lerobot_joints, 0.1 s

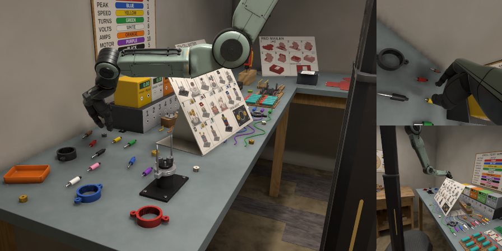R joints -18 20 68 -35 -68 37, 669 80 70, -10 -28 -95, 96 -29 -1, 14, tips 20 33 148, 20 80 150, 8 52 90, -13 49 80. Torso joints 819. Base. Camera -4 919 443, 37 -86 -34, -92 -40 1
{"j1.pos": -18.4, "j2.pos": 20.3, "j3.pos": 67.7, "j4.pos": -35.4, "j5.pos": -68.3, "j6.pos": 37.0, "grip.pos": 12, "thumb_x.pos": 19.5, "thumb_y.pos": 32.9, "thumb_z.pos": 148.4, "index_x.pos": 20.4, "index_y.pos": 79.6, "index_z.pos": 149.9, "middle_x.pos": 7.8, "middle_y.pos": 52.5, "middle_z.pos": 89.8, "ring_x.pos": -13.4, "ring_y.pos": 48.6, "ring_z.pos": 79.8, "t1.pos": 819.4, "forward.pos": 0.0, "left.pos": 0.0, "turn_left.pos": 0.0}

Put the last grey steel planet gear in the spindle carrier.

{"j1.pos": -14.7, "j2.pos": 23.4, "j3.pos": 60.3, "j4.pos": -36.1, "j5.pos": -63.0, "j6.pos": 38.7, "grip.pos": 12, "thumb_x.pos": 19.7, "thumb_y.pos": 33.4, "thumb_z.pos": 148.4, "index_x.pos": 20.2, "index_y.pos": 79.5, "index_z.pos": 149.9, "middle_x.pos": 7.9, "middle_y.pos": 52.5, "middle_z.pos": 89.0, "ring_x.pos": -13.4, "ring_y.pos": 48.6, "ring_z.pos": 79.7, "t1.pos": 819.4, "forward.pos": -0.1, "left.pos": 0.0, "turn_left.pos": 0.0}
